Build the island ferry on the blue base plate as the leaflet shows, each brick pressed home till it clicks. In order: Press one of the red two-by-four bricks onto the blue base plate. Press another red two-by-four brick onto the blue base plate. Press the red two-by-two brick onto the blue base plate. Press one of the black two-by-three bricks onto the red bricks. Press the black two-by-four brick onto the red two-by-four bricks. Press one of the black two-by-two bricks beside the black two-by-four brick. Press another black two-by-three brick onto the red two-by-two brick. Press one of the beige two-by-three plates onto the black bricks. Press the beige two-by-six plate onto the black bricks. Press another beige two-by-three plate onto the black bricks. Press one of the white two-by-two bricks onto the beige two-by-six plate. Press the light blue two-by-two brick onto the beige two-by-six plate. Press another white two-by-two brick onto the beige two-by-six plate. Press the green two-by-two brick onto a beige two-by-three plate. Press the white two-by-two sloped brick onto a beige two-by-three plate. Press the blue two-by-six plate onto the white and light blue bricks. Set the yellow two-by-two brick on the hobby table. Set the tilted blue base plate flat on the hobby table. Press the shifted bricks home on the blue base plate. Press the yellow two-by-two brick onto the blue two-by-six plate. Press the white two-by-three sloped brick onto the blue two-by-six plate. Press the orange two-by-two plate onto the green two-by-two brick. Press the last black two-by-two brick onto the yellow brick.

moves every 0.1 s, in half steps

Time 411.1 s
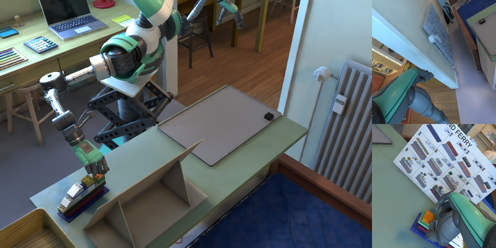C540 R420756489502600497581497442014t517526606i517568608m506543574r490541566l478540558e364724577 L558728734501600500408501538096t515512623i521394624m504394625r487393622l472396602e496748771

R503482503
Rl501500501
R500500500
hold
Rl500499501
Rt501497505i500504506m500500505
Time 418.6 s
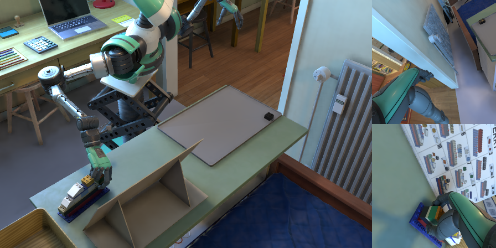C540 R419769486471589465578500438036t515521624i524572625m506572625r490542556l478541551e361722583 L558728734501600500408501538096t515512623i521394624m504394625r487393622l472396602e496748771

Rt500493500i500507500m500508501r500498506l501498505
Rt500497500i499504500m501504500r500499504l501499504
Rm501500500r500497505l501498504
Rt500501500r500498503l501498503
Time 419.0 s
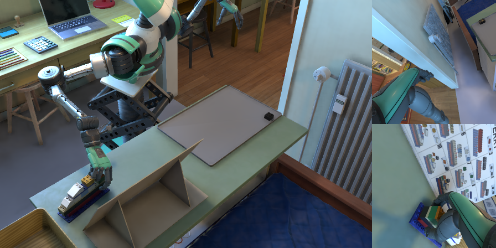C540 R419769486471589465578500438047t515515624i524577625m506577625r490540562l479539556e361722583 L558728734501600500408501538096t515512623i521394624m504394625r487393622l472396602e496748771

Rr500499503l500499503
Rr500500502l500500502
hold
R500498500r500500502l500501501
R500496500r500501501
R503488503r500501501
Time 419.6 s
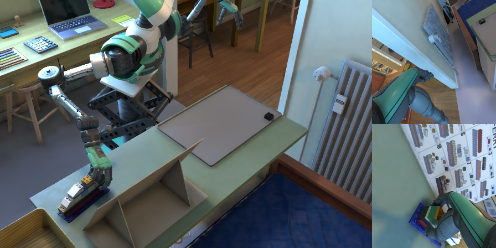C540 R419768486471589465578500438046t515516624i523577625m507577625r490539565l479539559e361722583 L558728734501600500408501538096t515512623i521394624m504394625r487393622l472396602e496748771

R507480508
R509468514
R511462515
R511462515e499498502
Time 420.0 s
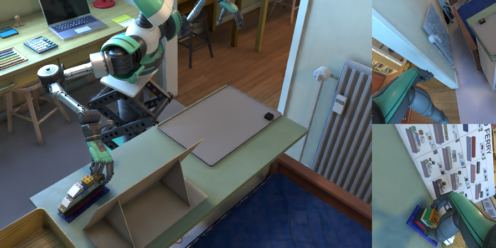C540 R421762489471589464578500438046t515516624i523577625m507577625r490540566l478539559e361720584 L558728734501600500408501538096t515512623i521394624m504394625r487393622l472396602e496748771

R510466514
R509464508
R512464507
R536470520
